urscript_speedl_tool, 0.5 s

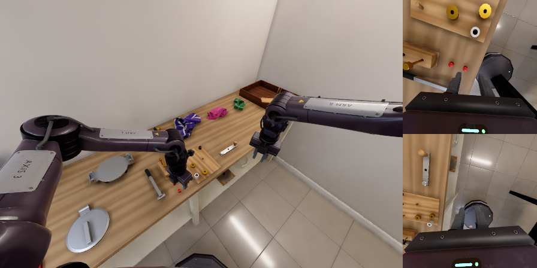R 259 533 383, 0 100 0, 83 0 -56, 24. L -95 641 312, 0 100 0, 78 0 -63, 40. Base. Head 4 45. Camera 734, 0 71 71, 100 0 0

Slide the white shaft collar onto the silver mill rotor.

speedl(in_tool([0.001, 0.000, 0.001, 0.00, 0.00, 0.00]), a=5) # right
rq_move(199) # right
speedl(in_tool([0.160, 0.007, 0.050, 0.00, 0.01, -0.04]), a=5) # left
rq_move(162) # left
set_base([0.000, 0.000, 0.000])
set_head([0.00, 0.00])
